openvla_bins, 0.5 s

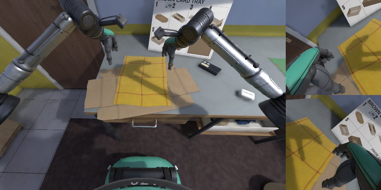R 118 -169 508, -2 56 83, -14 -82 55, 84, tips 15 -2 125, 21 96 126, 4 98 125, -12 97 122, -28 97 106. L -139 -186 481, 0 56 83, -7 82 -56, 85, tips 15 3 125, 21 -97 125, 4 -98 126, -12 -97 122, -28 -97 106. Base. Head 0 44. Camera 1218, 0 -56 -83

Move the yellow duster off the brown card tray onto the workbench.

125 137 142 128 128 128 187 128 129 128 128 122 127 128 121 128 128 124 128 128 125 129 138 140 157 128 132 134 191 128 126 128 128 131 128 128 131 128 128 131 128 128 131 129 128 128 128 128 128
